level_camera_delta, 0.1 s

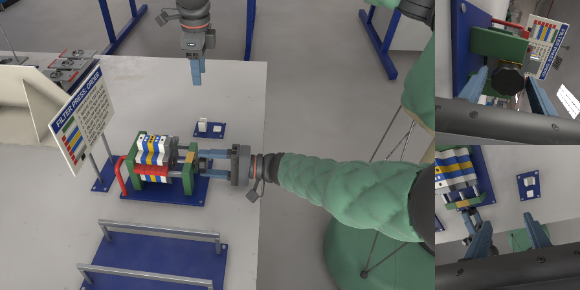R -60 416 709, 0 100 0, 13 0 99, 51. L -53 599 569, -99 0 13, 0 -100 1, 61. Camera 674, -2 68 73, 100 3 0

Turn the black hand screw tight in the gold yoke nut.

R500500500 L500500499563501492500
